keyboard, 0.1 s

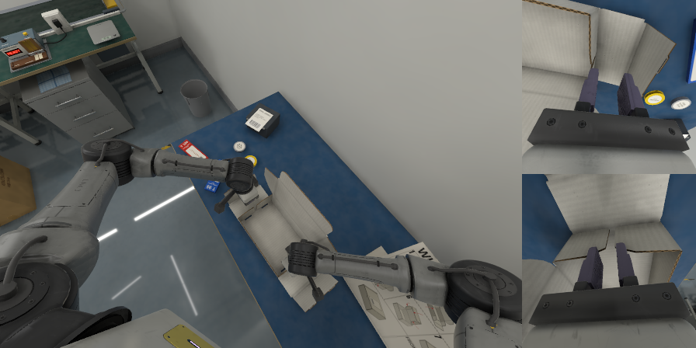R 118 741 38, 6 100 4, -81 7 -59, 23. L -53 699 242, 3 100 -4, -59 5 81, 30. Base. Camera 820, 0 90 43, 100 0 0

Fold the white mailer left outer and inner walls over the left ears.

L> a12 w17 k1 l1
